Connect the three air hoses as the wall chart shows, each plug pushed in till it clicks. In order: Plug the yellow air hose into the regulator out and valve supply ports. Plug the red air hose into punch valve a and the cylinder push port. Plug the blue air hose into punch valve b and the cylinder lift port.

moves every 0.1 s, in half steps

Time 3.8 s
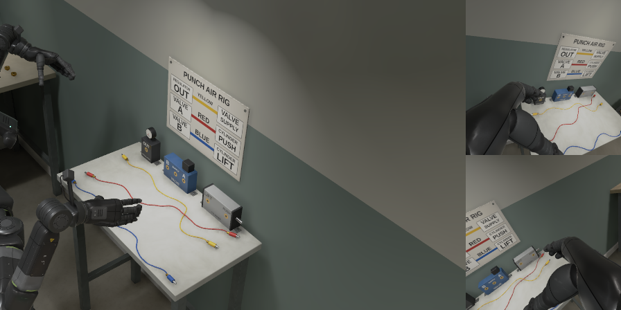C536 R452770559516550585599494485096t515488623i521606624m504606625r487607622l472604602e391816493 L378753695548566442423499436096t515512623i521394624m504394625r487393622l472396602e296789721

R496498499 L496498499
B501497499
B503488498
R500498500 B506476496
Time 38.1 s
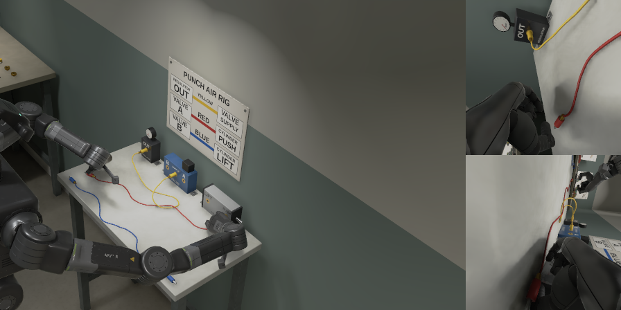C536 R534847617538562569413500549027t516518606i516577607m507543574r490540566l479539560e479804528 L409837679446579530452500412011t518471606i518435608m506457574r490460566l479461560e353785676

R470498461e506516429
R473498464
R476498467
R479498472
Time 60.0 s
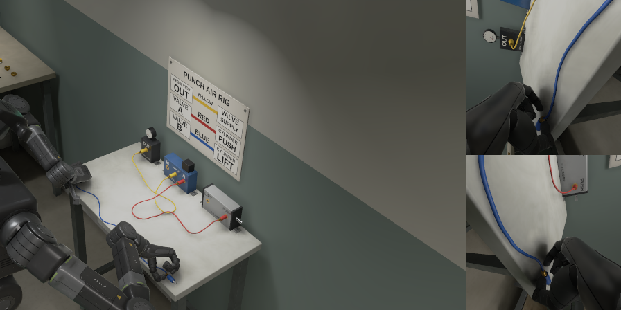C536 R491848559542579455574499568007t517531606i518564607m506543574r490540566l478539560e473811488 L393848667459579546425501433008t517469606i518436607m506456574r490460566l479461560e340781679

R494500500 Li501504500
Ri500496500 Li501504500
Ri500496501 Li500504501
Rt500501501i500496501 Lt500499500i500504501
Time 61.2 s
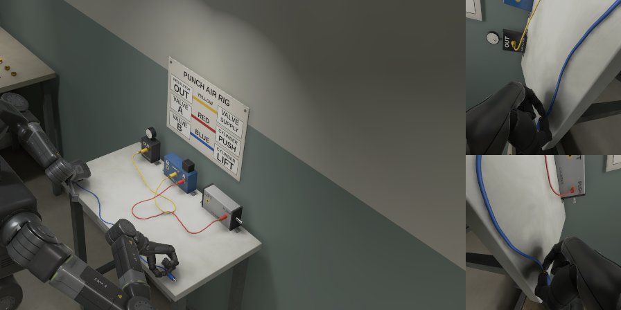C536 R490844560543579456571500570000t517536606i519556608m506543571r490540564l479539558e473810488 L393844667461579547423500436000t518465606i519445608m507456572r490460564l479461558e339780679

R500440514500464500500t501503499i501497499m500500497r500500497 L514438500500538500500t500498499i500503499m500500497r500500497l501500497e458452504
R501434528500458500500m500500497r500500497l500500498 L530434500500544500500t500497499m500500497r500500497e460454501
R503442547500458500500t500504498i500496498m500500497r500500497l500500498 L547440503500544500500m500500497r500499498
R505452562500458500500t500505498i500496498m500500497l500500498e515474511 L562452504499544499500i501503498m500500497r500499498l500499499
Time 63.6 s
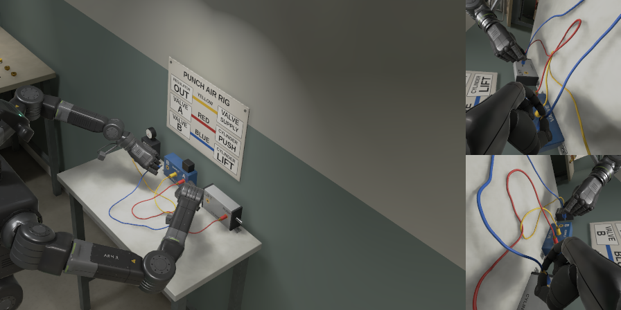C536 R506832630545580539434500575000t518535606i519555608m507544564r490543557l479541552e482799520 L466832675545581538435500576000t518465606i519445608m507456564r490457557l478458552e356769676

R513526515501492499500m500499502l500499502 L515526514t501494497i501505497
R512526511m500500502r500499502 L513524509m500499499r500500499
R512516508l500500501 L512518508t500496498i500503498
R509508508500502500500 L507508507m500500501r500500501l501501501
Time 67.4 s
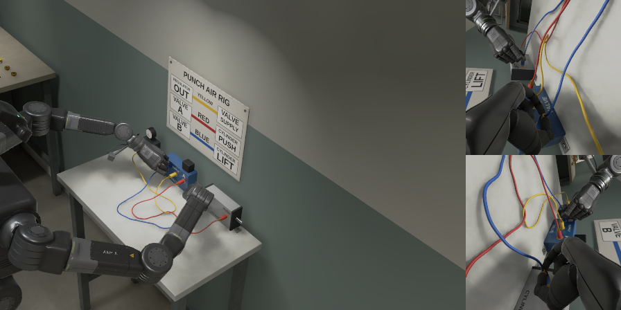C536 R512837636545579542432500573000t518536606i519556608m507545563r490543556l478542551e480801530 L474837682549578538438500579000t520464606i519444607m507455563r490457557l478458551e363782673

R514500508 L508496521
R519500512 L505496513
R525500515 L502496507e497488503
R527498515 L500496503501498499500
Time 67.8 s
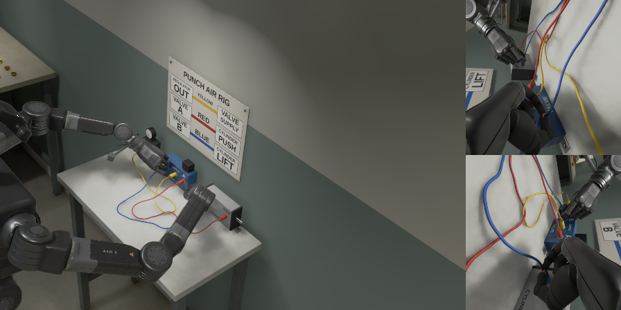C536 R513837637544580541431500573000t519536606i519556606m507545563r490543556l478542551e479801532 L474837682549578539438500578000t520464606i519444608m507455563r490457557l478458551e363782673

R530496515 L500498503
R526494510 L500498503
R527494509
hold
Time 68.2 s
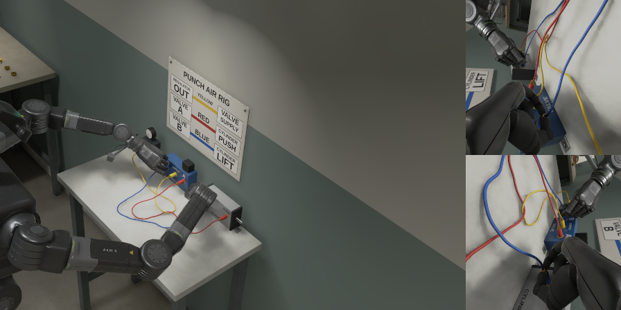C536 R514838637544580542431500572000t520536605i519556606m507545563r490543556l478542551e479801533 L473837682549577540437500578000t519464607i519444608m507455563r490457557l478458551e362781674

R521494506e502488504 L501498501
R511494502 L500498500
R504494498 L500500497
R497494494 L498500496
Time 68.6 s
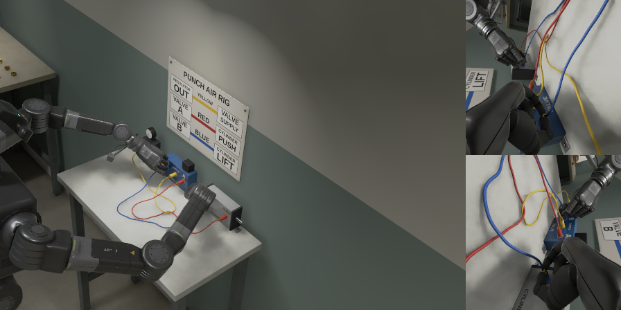C536 R513837637545579542431500573000t520536606i519556607m507545563r490543556l478542551e480800532 L473837682549578540437500578000t519464607i519444608m507455563r490457557l478458551e362780674

R494496495
hold
Rt499504498i501495498 L497498497
Rt499503499i500497499m500499501r500500501
Rm500499503r500499502l501499502 Lt499496497i501505497
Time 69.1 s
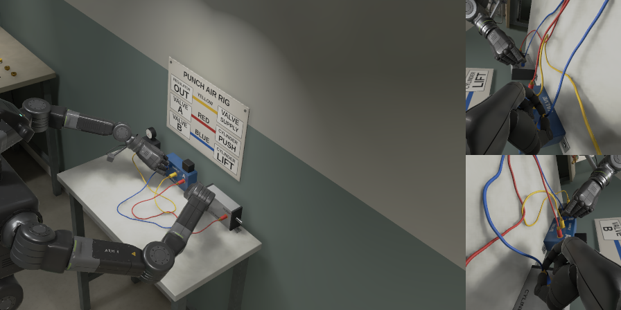C536 R513837637545579541432500573000t518536606i519556608m507545563r490543557l478542551e480800530 L473837681549577540437500578000t519464607i519444608m507455563r490457557l478458551e361780674

Rm500499504r500499503 Lt499497498i501504498m500500501
Rl501499502 Li500504498m500500502r500501502l501501502
R497496497 L497498494m500501503r500501503
Lm500501503r500501503l501501503
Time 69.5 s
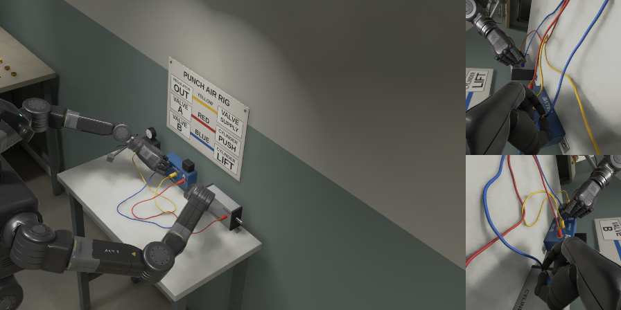C536 R513837637545579541432500573000t518536607i518556608m507544567r490542559l479540554e480800530 L473837681549577540437500578000t518465607i519445608m507456566r490458559l479459553e361780674

hold
R497496497
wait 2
R497496497t500502499i500498498m500500502r500499502l500500501 Lt500498499i501502499m500500501r500501501
Rt500498500i500502499r500498503l500499503 L497496497t500501500i500497499m500500502r500501503l500500502
Rt500494500i499507499m500501504r500499505l500499504 Lt500505500i499492499m499500505r500501505l500500503
R497496497t500493502i499508500m500501504r500500505l500499504 Lt500506501i499491500m499500506r500501505
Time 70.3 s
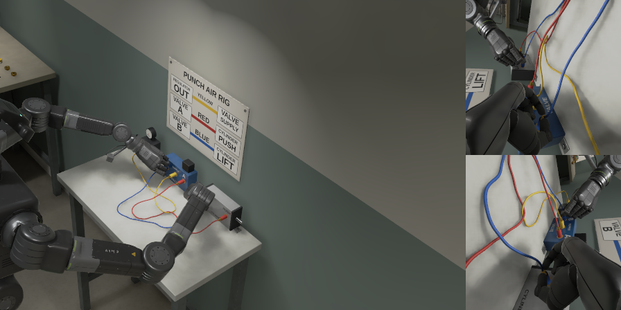C536 R513837637545579541432500573002t517534606i518558608m507544569r490540562l478539556e480800530 L473837681549578539437500578002t518466607i519442607m507457570r490459563l479460556e361779674

Rt500495501i499507500 Lt500505501r500500502
Rt500498499m499500502r500500502 Lt500502499r500500501l500500501
Ri500501500l501500501 Lt500501499
Rm500499501 Ll500501501
R499494499m500499501 L499494499
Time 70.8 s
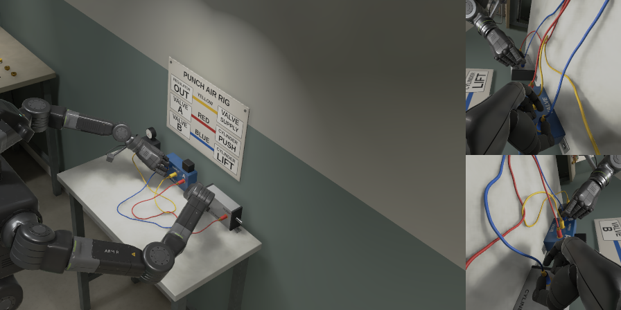C536 R513837636545579541432500573010t518529606i518565608m506544573r490540566l479539559e480800530 L473837681549578540437500578010t518471606i518436608m506457574r490460566l479460558e361779674

R499488499 L499488499l500501501
R494476492m500500501 L493476493
R487460482 L483460486
R475448468 L467446477
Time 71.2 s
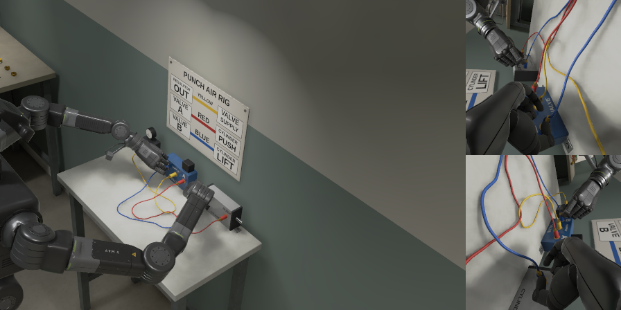C536 R512833635545579542432500573010t518529606i518565608m506544574r490540566l479539560e481799528 L472833680549578540437500578010t518471606i518436608m506457574r490460566l478461559e359777675

R464440453 L452438466e455444513
R454440441 L438438455e442436512
R448444430 L429444447e435434508
R445454427 L425454446e432446505
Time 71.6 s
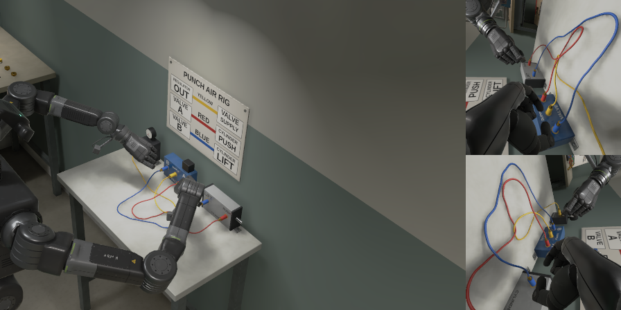C536 R503822625545579542432500573010t518529606i518565608m506544574r490540566l479539560e483795515 L461822673549577540437500578010t518471606i518436608m506457574r490460566l478461559e348765678

R445462430 L428462449e436452501
R450474437 L435474453
R459478448 L446478461
R470490461 L461488472
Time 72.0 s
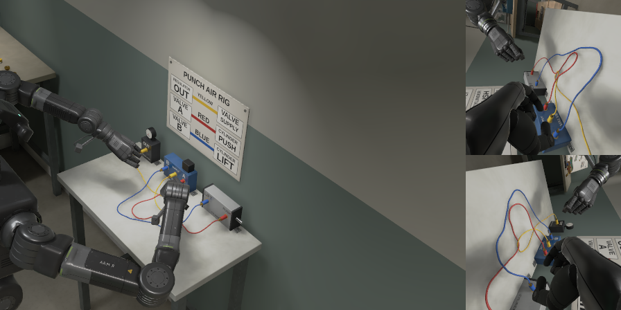C536 R494817614546579542432500573010t518529606i518565608m506544574r490540566l479539560e483792502 L449816665550577540437500578010t518471606i518435608m506457574r490460566l478461559e337757678

R485494481 L480492487
hold
hold
hold
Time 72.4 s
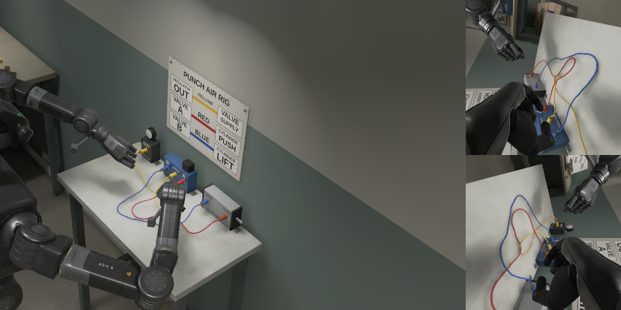C536 R492816611545579541432500573010t518529606i518565608m506544574r490540566l479539560e483792500 L446816663549577540437500578010t518471606i518435608m506457574r490460566l478461559e335756678

R499496499
hold
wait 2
L500498500
hold
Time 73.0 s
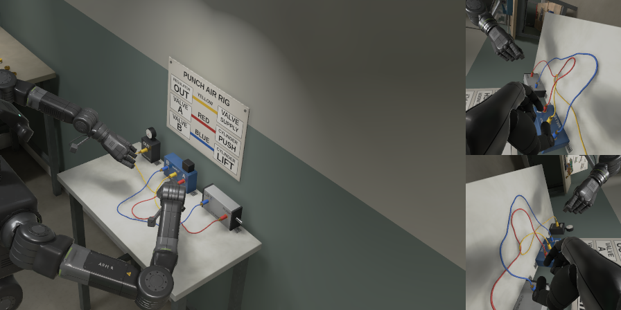C536 R492816611545579541432500573010t518529606i518565608m506544574r490540566l479539560e483792500 L446816663549578540437500578010t518471606i518435608m506457574r490460566l478461559e335756678

hold
hold
hold
hold
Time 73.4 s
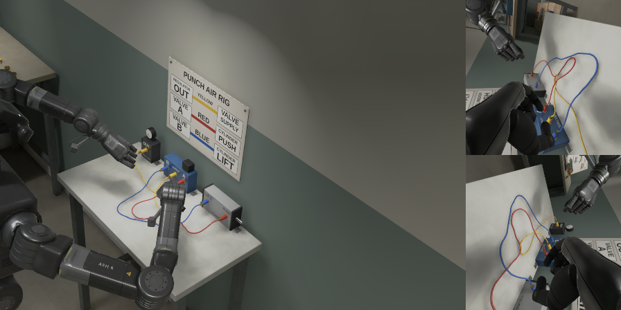C536 R492816611545579541432500573010t518529606i518565608m506544574r490540566l479539560e483792500 L446816663549578540437500578010t518471606i518435608m506457574r490460566l478461559e335756678

hold
hold
hold
hold
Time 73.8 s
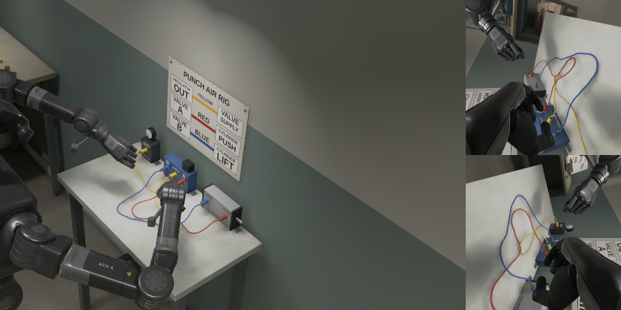C536 R492816611545579541432500573010t518529606i518565608m506544574r490540566l479539560e483792500 L446816663549578540437500578010t518471606i518435608m506457574r490460566l478461559e335756678

done
